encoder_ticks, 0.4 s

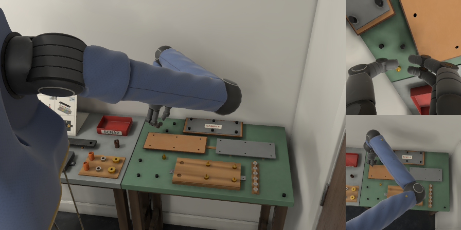R joints 43 52 -54 95 -83 -31 -24, 717 -414 871, 10 -1 -100, -82 56 -9, 20, tips 0 -22 159, 15 20 160, -15 21 160. Torso joints 901. Base. Camera -705 -554 1909, 82 5 -57, 4 -100 -3
2536,2641,1432,3134,1099,1695,1772,20,0,-22,159,15,20,160,-15,21,160,901,0,0,2048

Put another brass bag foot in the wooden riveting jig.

2614,2625,1335,3097,1143,1726,1815,20,0,-22,159,15,19,159,-15,21,160,901,0,0,2048
